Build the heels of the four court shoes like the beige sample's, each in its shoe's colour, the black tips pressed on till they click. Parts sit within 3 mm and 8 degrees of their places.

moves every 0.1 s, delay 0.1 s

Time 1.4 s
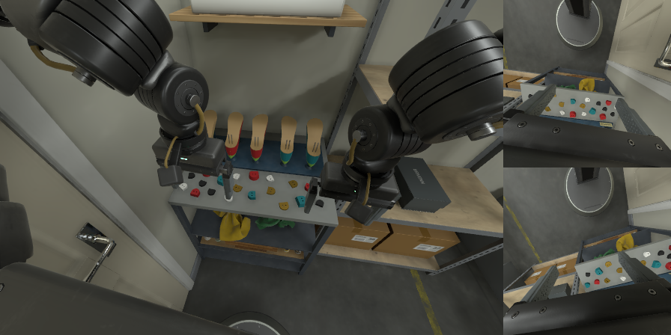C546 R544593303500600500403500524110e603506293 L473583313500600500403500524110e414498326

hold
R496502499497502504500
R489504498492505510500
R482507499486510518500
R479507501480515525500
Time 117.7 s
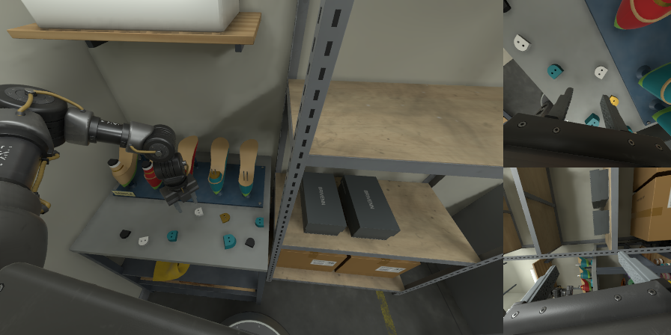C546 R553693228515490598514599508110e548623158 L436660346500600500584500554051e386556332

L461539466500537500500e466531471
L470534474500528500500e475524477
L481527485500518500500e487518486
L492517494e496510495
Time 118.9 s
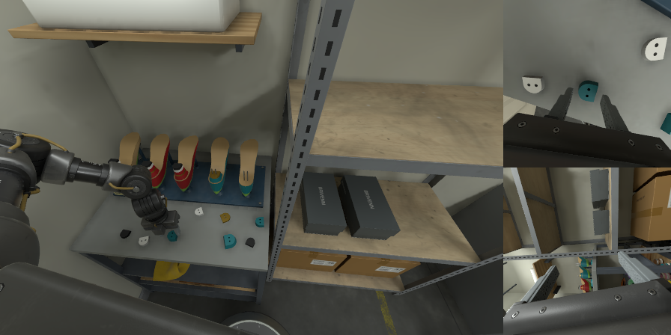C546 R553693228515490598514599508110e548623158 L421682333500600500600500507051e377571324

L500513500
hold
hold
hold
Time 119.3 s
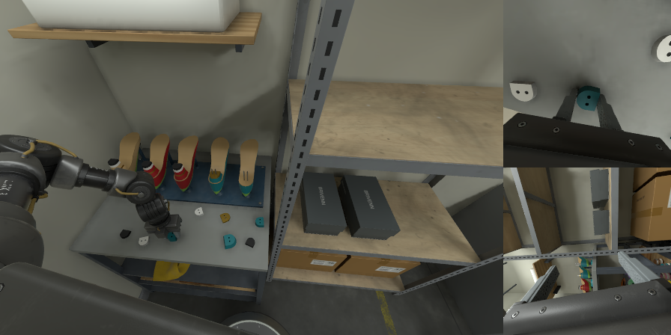C546 R553693228515490598514599508110e548623158 L421687333500600500600500506037e378573324

L500501500500500500497
L500501500500500500497
L500501500500500500497
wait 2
L500484500
L500466500
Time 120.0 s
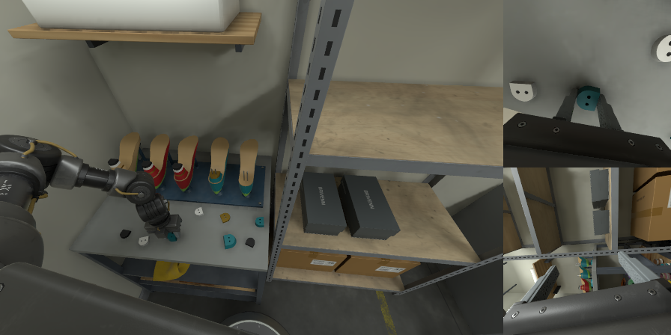C546 R553693228515490598514599508110e548623158 L421685333500600500600500506036e378572324

L501445501500499500500
L502435501500497500500e488461495
L512434509500487500500
L523439518500474500500
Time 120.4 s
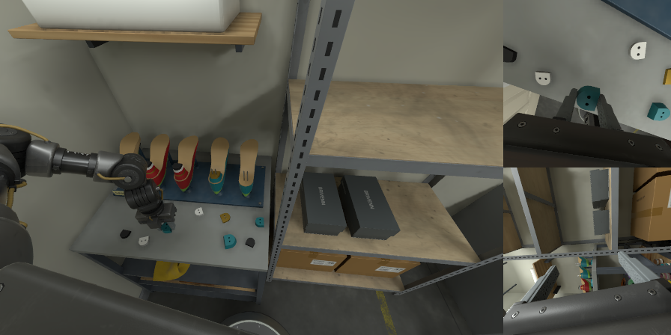C546 R553693228515489598514599508110e548623159 L422665334500600501600499509036e373563322

L535453528499461501500
L542464534499452501500
L547470538499448500500e545481531
L548472539500447500500
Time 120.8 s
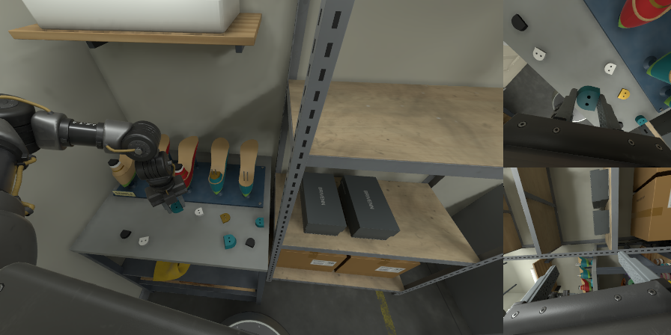C546 R553693228515490598514599508110e548623158 L438646346500600500575500566036e386550332

L546476543500450500500
L543481549500455500500e549487523
L537490558500466500500e552489521
L530498561500478500500e553495518
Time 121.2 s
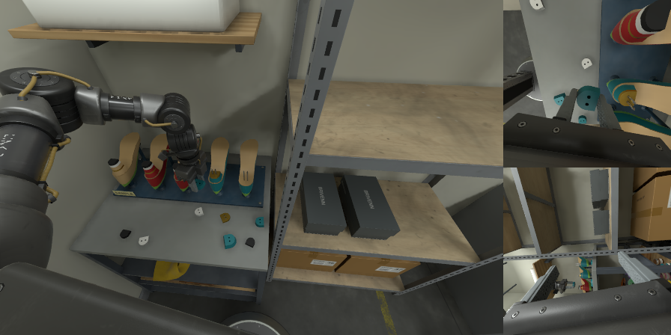C546 R553693228515490598514599508110e548623159 L455638366500600500524500597036e405545342

L522503553500487500500e543501513
L515503540501492500500
L506502522
L501501508501499500500
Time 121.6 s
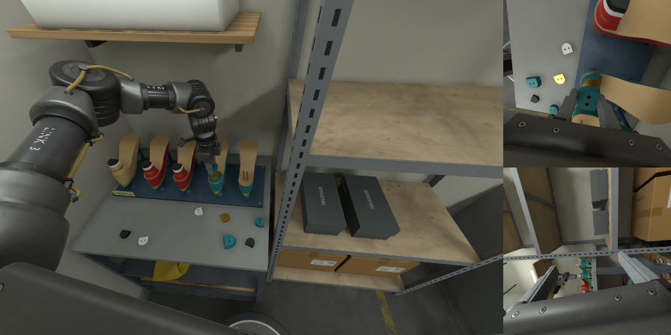C546 R553693227515490598514599508110e548623158 L462639382500600500510500599036e420545345

hold
L499500500
hold
L500501500
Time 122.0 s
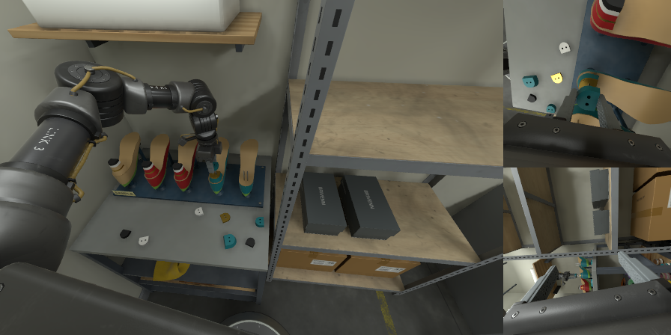C546 R553693228515490598514599508110e548623158 L462639382500600500510500599036e420545345

L500503500
L500507500
L500512500
L500519500
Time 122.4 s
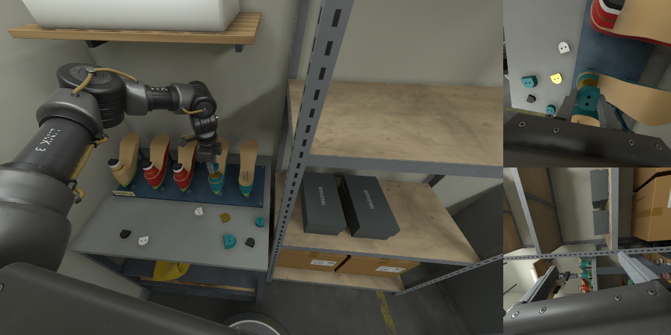C546 R553693228515490598514599508110e548623158 L462641383500600500510500599036e420547346

L500524500
L500521500
L500511500
hold
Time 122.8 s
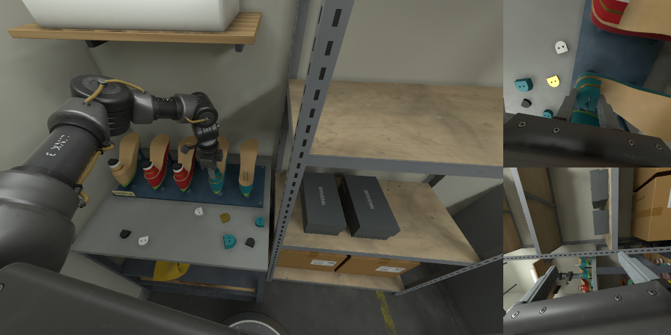C546 R553693228515490598514599508110e548623158 L462649382500600500510500599037e421552346

hold
L500500500500500500513
hold
hold
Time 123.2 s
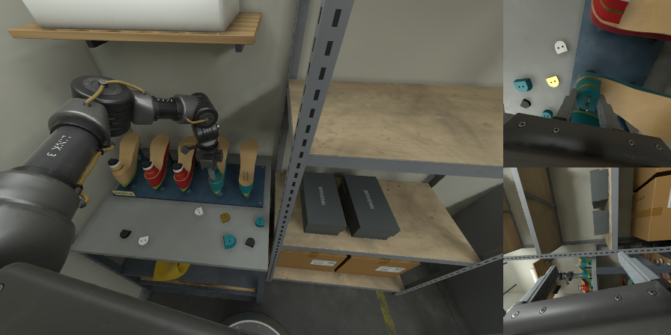C546 R553693228515490598514599508110e548623158 L462649383500600500510500599049e421552346

hold
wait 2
L500487500
L500474500
L500467500
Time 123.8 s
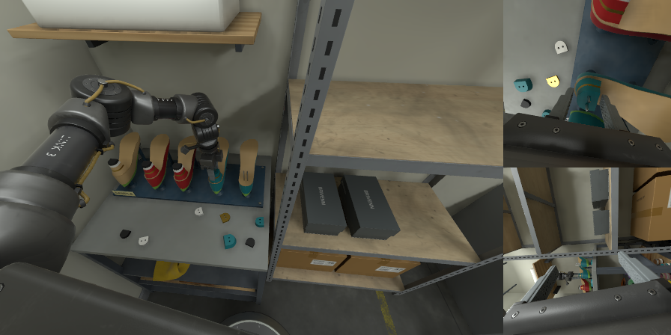C546 R553693227515490598514599508110e548623158 L462646382500600500510500599050e420549345

L498472497
L490483487500497500500
L480497474500493500500e469496492
L469514462500483500500e457506488
